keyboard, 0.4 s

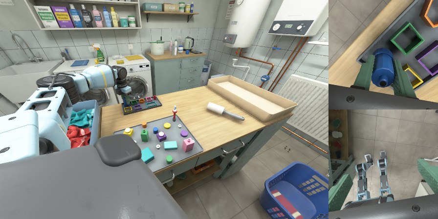R 328 129 -43, 0 100 0, 68 0 -73, 110. L -267 433 641, 0 100 0, 82 0 -58, 30. Base. Head 47 38. Camera 472, 0 62 79, 100 0 0

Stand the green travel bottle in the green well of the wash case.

L> r1 z13
